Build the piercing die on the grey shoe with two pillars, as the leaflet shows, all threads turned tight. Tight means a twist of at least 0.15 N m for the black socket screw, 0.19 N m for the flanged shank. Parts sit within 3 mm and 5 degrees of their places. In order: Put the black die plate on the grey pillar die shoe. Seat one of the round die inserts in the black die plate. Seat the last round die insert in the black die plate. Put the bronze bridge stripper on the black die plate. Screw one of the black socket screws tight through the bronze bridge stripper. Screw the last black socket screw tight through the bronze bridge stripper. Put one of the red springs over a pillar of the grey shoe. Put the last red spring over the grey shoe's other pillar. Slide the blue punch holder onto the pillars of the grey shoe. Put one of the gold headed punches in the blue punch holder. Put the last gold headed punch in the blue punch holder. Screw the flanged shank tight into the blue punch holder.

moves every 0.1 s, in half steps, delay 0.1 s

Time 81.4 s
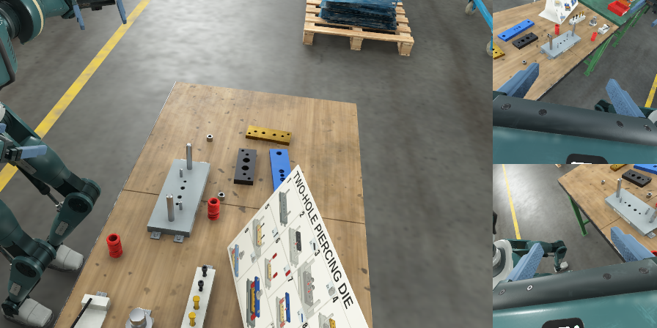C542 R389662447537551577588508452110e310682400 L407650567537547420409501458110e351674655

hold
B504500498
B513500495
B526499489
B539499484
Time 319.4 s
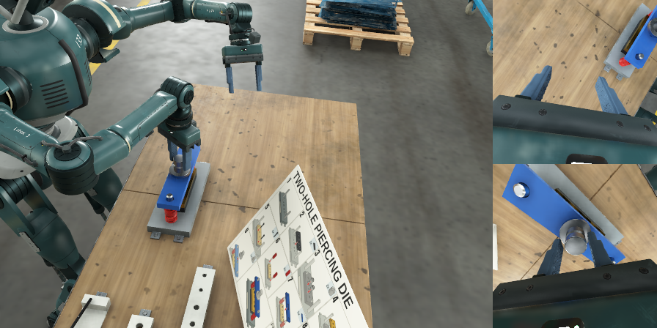C542 R471700473500600501428499570041e428651411 L512681534513583447403500476072e456656617

R500500500500582500500
R502500499500600500500
R502500499498602501500
R502500499498602501500
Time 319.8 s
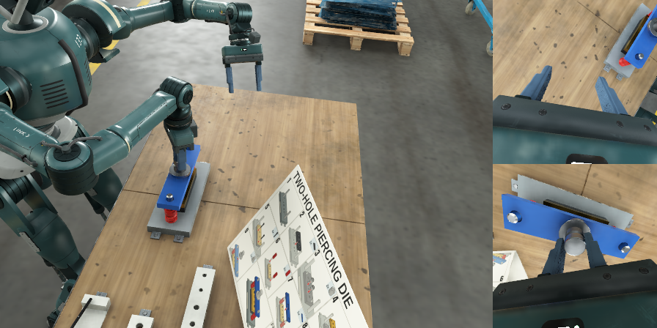C542 R470700473500600501472499596031e427651411 L512681534513583447403500476072e456656617

R502500499500604500500
R502500499500604500500
R502500499501602502500
R502500499501602502500
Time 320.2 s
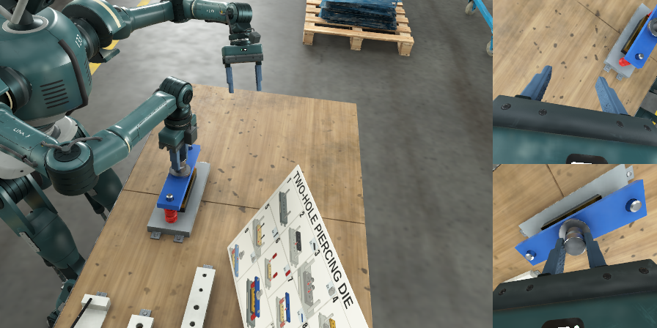C542 R470700473500600501548499588031e427651411 L512681534513583447403500476072e456656617

R502500499500602500500
R503500501500602500500
R503500501501602502500
R503500501501602502500
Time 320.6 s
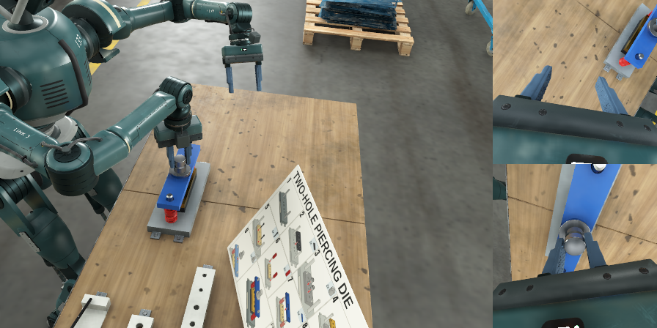C542 R470700473500600501596499528031e427652411 L512681534513583447403500476072e456656617

R503500501500602500500
R503500501500604500500
R503500501500604500500
R503500501502602499500
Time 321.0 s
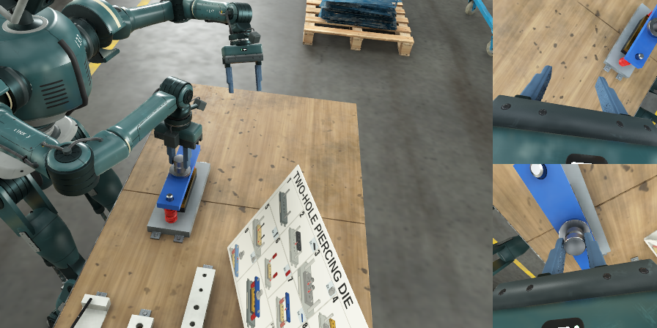C542 R470700473500600500588500453031e428652412 L512681534513583447403500476072e456656617

R503500501502596499500
R503500501503576501500
R504500500503550501500
R504500500502536499500
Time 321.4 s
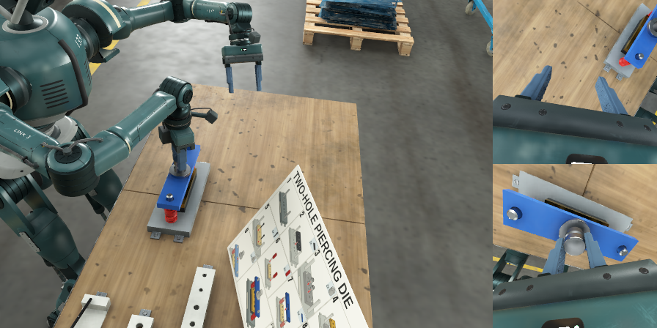C542 R470700473500600500538500407031e428652412 L512681534513583447403500476072e456656617

R503500501502534499500
R504500500502534499500
R504500500502532499500
R504500500502534499500
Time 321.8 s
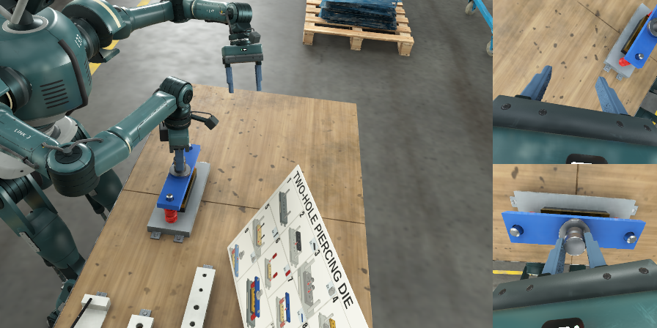C542 R470700473500600500512500401031e428653412 L512681534513583447403500476072e456656617

R504500500502534499500
R504500500502534499500
R504500500502534499500
R504500500502534499500
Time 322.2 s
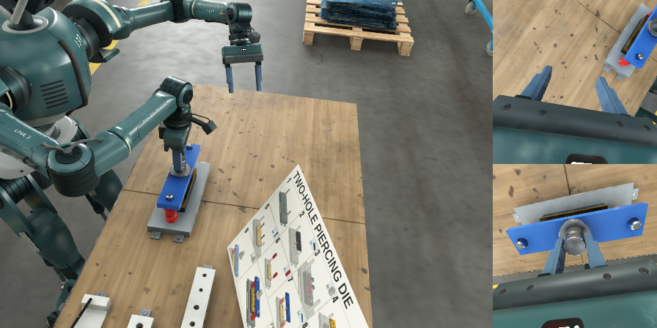C542 R470700473500600500486500401031e428653412 L512681534513583447403500476072e456656617

R504500500502538499500
R504500500502562499500
R504500500502590499500
R504500500502602499500
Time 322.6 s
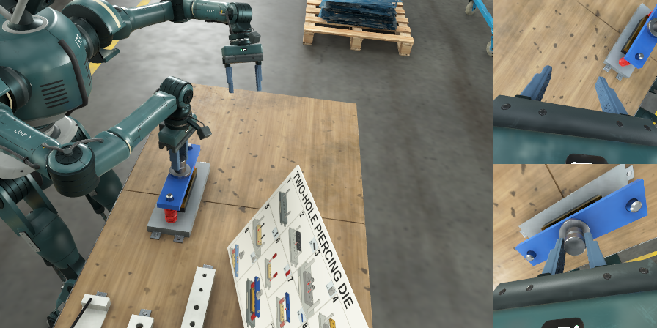C542 R470700473500600500453500412031e428653412 L512681534513583447403500476072e456656617

R503500498502602499500
R503500498502604499500
R503500498502602499500e498496497
R503500498502604499500
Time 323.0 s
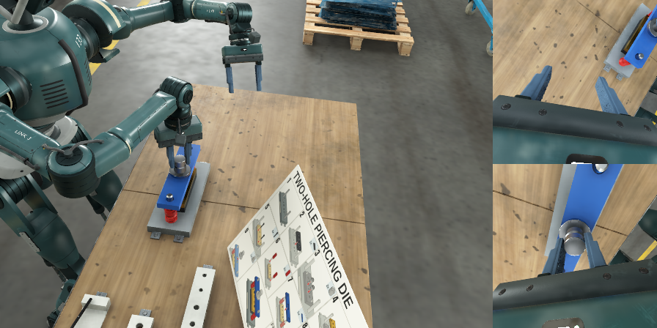C542 R470700473500600500405500470031e428654412 L512681534513583447403500476072e456656617

R503500498502596499500
R503500498502560499500
R503500498502520499500
hold
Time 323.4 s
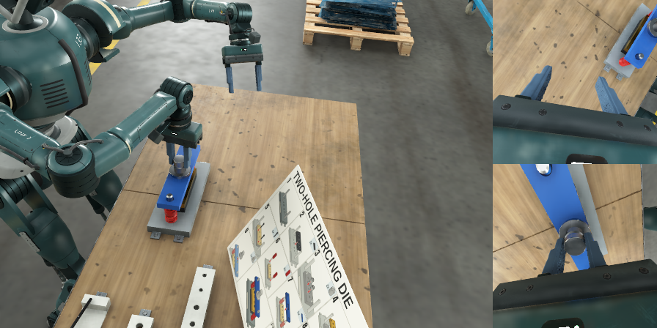C542 R470700473500600500406500533031e428653412 L512681534513583447403500476072e456656617

hold
R500500500500500500500
hold
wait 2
R502500499502454499510
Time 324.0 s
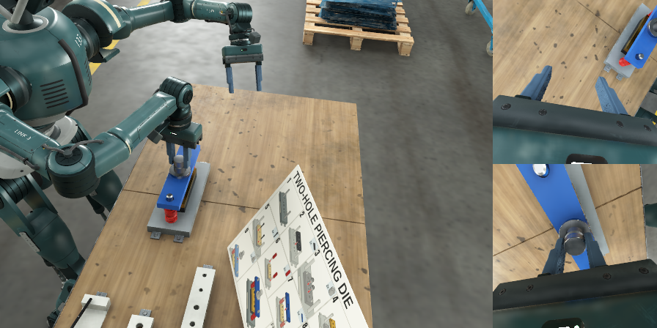C542 R470700473500600500406500535031e428654412 L512681534513583447403500476072e456656617

R503500498502410499500
R502500499500394500500
R500500500500394500500
R500500500500394500500
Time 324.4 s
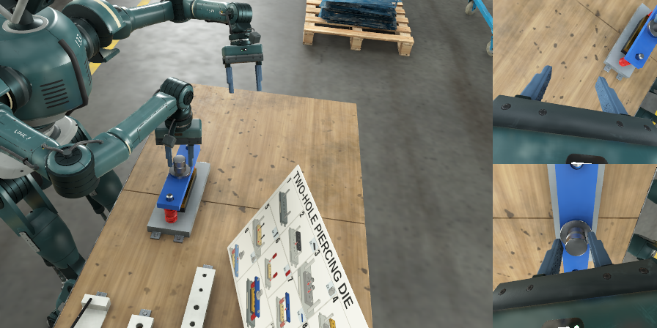C542 R471700473500600501402500482041e428653412 L512681534513583447403500476072e456656617

R500500500500396500500
R500500500502394499500
R500500500502394499500
R500500500500394500500
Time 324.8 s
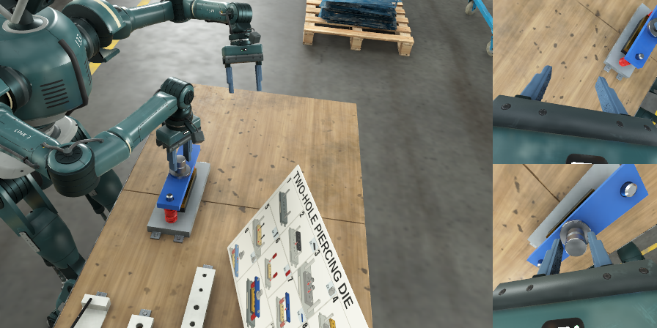C542 R471700473500600501445501416041e428653412 L512681534513583447403500476072e456656617

R500500500499394498500
R500500500501394497500
R500500500502394499500
R500500500500394500500
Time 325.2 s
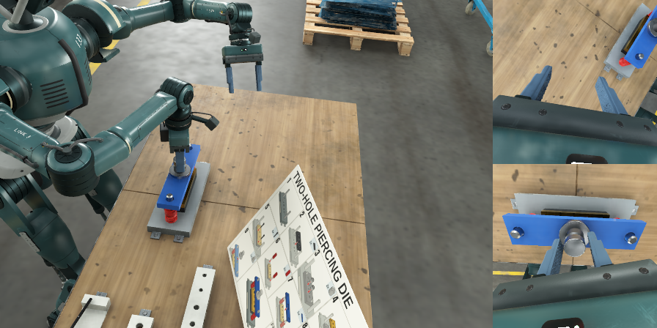C542 R471700473500600501523501403041e427652411 L512681534513583447403500476072e456656617

R500500500500394500500
R500500500500394500500
R500500500502394499500
R500500500502394499500
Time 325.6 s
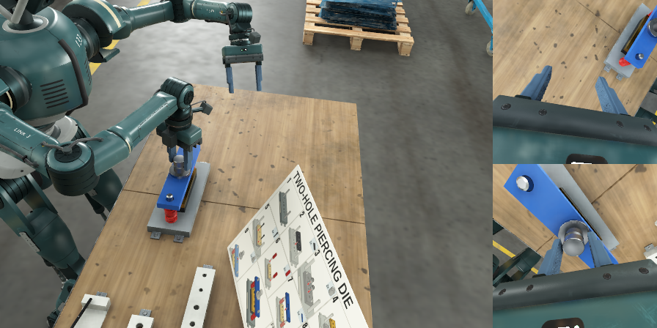C542 R471700473500600501586501449041e428652412 L512681534513583447403500476072e456656617

R500500500500394500500
R500500500499394498500
R500500500502402499500
R500500500500440500500
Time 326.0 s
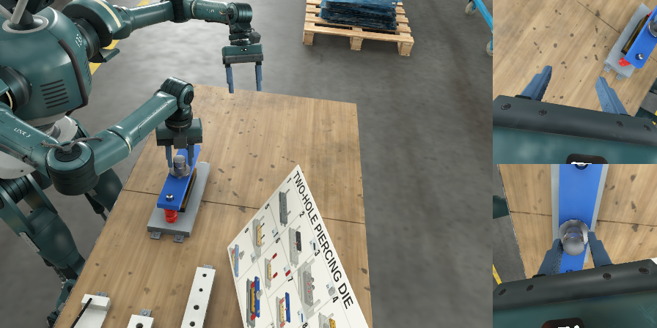C542 R471700473500600501596500528041e428651412 L512681534513583447403500476072e456656617

R500500500500480500500
hold
hold
R500500500500540500460
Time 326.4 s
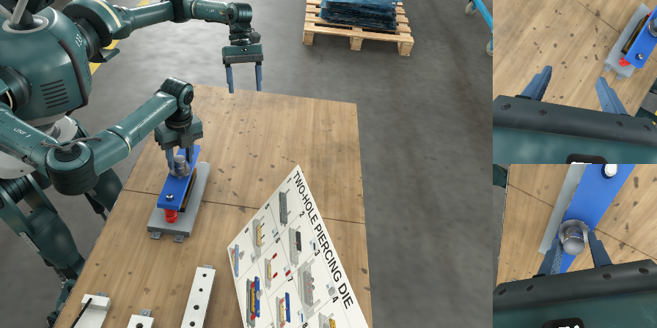C542 R471700473500600501585499552041e427651411 L512681534513583447403500476072e456656617

R500500500500582500500
R500500500500596500500
R502500503500594500500
R504500502500596500500
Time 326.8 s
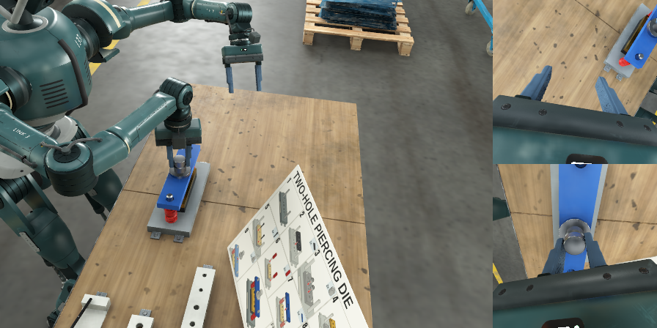C542 R470700473500600501600500507031e427652411 L512681534513583447403500476072e456656617

R504500502500598500500
R504500502500596500500
R504500502500596500500
R504500502500598500500
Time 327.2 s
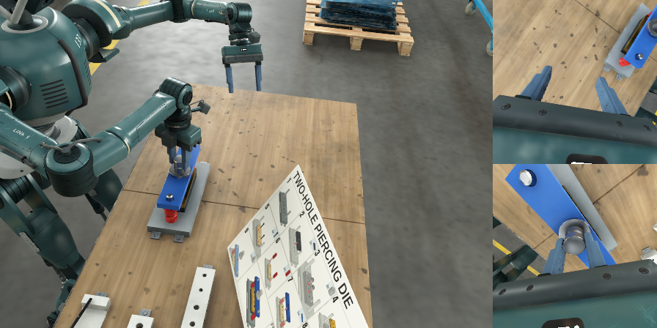C542 R470700473500600501579501439031e427652411 L512681534513583447403500476072e456656617

R505500501500594500500
R505500501500570500500
R505500501500544500500
R505500501500534500500
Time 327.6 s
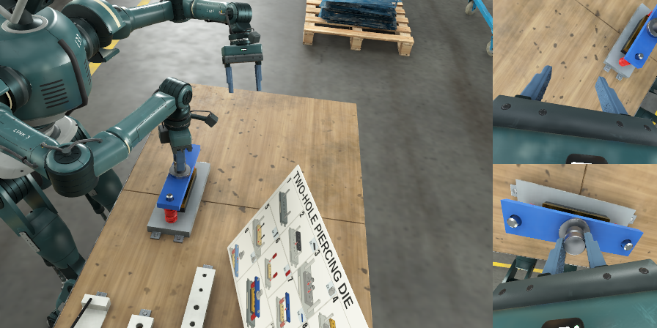C542 R470700473500600501526501403031e427653411 L512681534513583447403500476072e456656617

R507500501500532500500
R506500499500532500500
R506500499502534499500
R506500499502534499500
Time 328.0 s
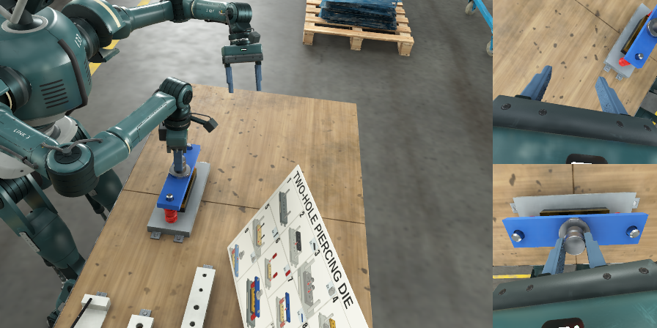C542 R470700473500600501501501400031e428653412 L512681534513583447403500476072e456656617

R506500499502532499500
R506500499502532499500
R506500499502532499500
R506500499502532499500
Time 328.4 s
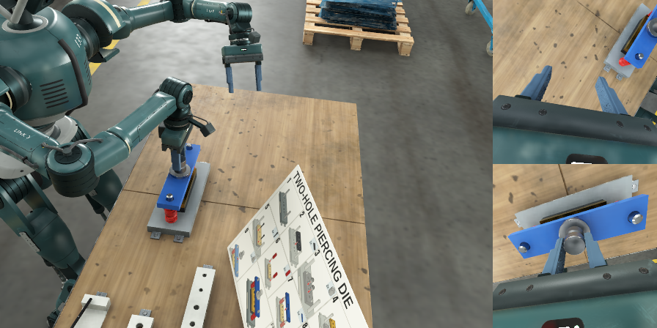C542 R470700473500600500476500403031e428653412 L512681534513583447403500476072e456656617

R506500499502530499500
R506500499502520499500
hold
hold
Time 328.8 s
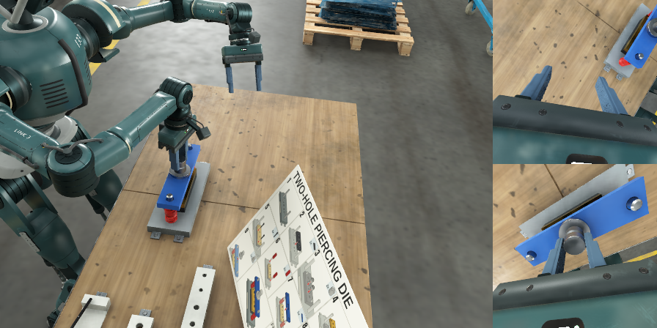C542 R470700473500600500458500409031e428653412 L512681534513583447403500476072e456656617

R505500497502516499500
R505500497502530499500
R505500497502534499500
R505500497502534499500
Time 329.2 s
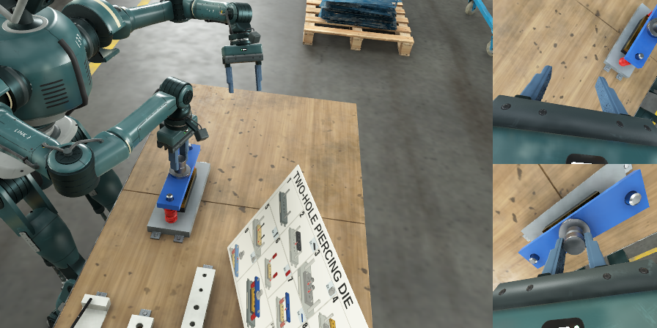C542 R470700474500600500449500414031e428653412 L512681534513583447403500476072e456656617

R505500497502522499500
hold
hold
R502500499500502500519
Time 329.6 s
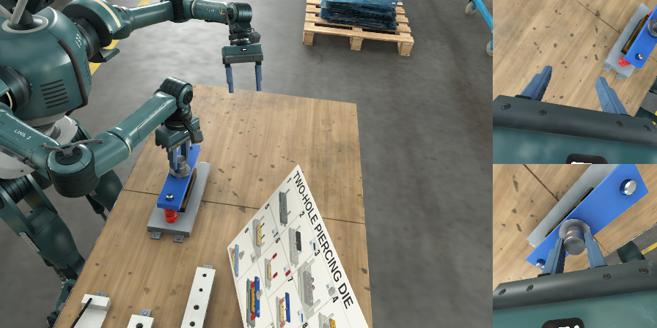C542 R470700474500600501437500423031e428653412 L512681534513583447403500476072e456656617

R499500498501500502500
hold
R499496498
R500476500
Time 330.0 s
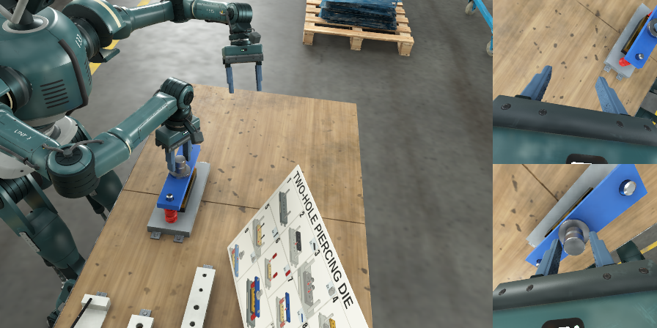C542 R470700473499600501437500423049e428653412 L512681534513583447403500476072e456656617

R501454497499498498500
R501442481496488493500
R502440462490478487500
R502450439487466482500
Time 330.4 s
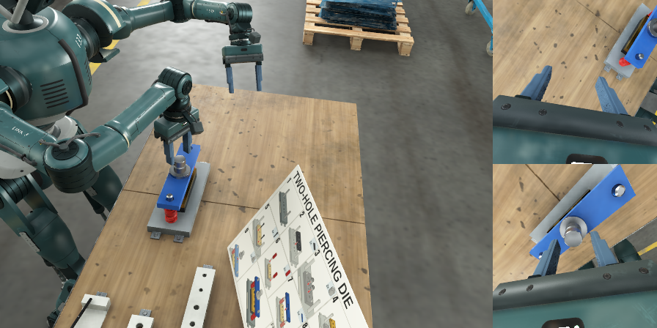C542 R470692471501600500440501420050e427649410 L512681534513583447403500476072e456656617

R503464420486458476500
R504476417489454472500
R506484421489454469500
R504490422492454470500
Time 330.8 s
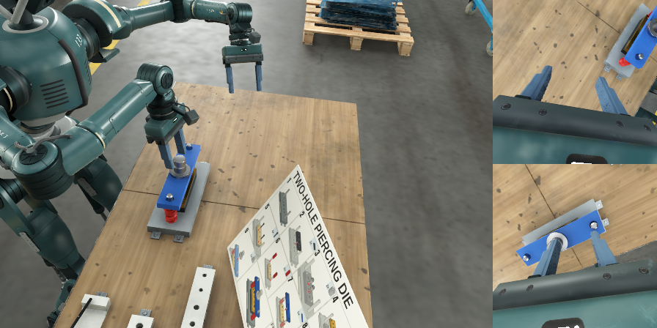C542 R470683456520598494466501406050e417644399 L512681534513583447403500476072e456656617

R502492423495454471500
R503494420498456469500
R503496420500460472500
R500498431500470479500
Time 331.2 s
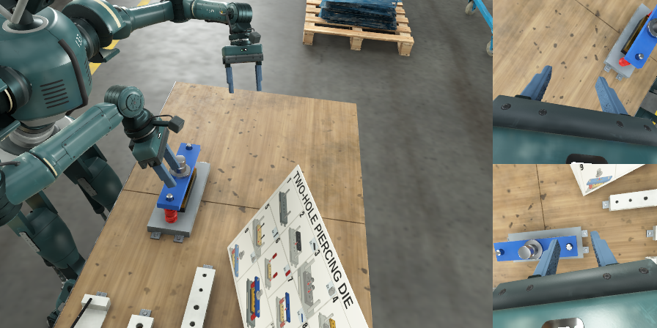C542 R471681438544590501501501400050e397648384 L512681534513583446403500476072e456656617

R499500450502482487500
R500502475501490495500
R501500493
hold
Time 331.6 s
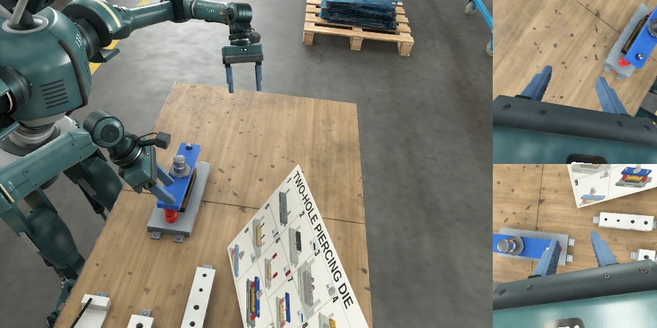C542 R471681427553584510517501401050e383651378 L512681534513583447403500476072e456656617

R500500500
hold
hold
hold
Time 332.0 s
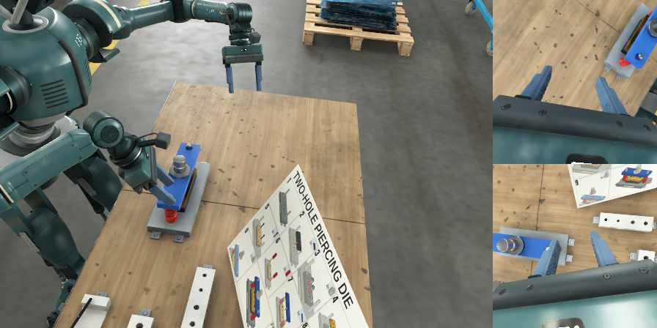C542 R471681427553584510517501402050e383651378 L512681534513583447403500476072e456656617

hold
hold
hold
hold
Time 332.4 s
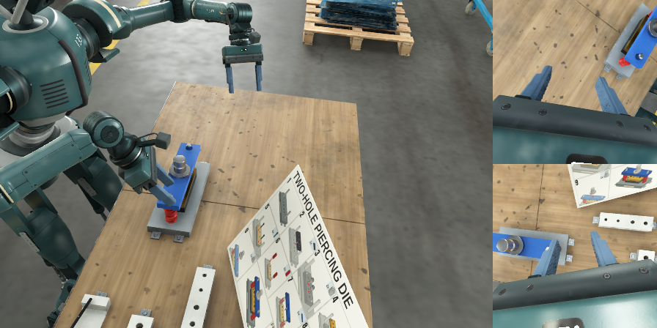C542 R471681427553584510517501401050e383651378 L512681534513583447403500476072e456656617

done
